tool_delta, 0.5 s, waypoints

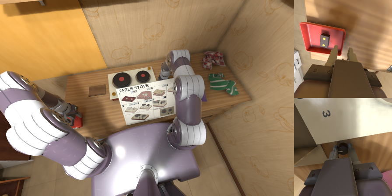R 135 806 554, 0 100 -1, -23 1 97, 32. L -484 746 259, -1 100 1, 96 1 29, 34. Base. Camera 829, 0 88 47, 100 0 0

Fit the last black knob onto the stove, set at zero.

R510502430500500500468 L499500500 B500499500
